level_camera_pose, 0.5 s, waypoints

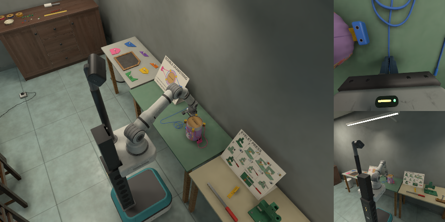R 192 1705 1366, 0 100 1, -50 -1 87, 3. Base. Camera 1718, -1 76 66, 100 2 0
R548926592500600501450499587003 B500500500

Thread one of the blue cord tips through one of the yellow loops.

R550909594500600501450499586000
